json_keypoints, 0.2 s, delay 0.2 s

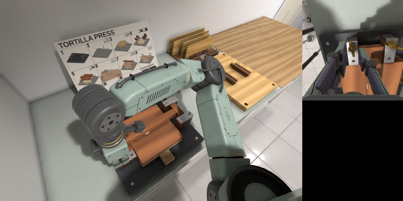R 425 261 989, 0 0 -100, 97 23 0, 23. Base. Camera 261 218 1444, 60 -19 -78, -26 -96 3
{"arm": {"points": [425.6, 260.4, 1109.0, 404.5, 256.0, 989.0, 446.3, 265.9, 989.0]}, "base": [0.0, 0.0, 0.000]}

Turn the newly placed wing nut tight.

{"arm": {"points": [425.4, 261.1, 1105.0, 405.6, 252.6, 985.0, 445.4, 269.1, 985.0]}, "base": [0.1, -0.1, 0.000]}
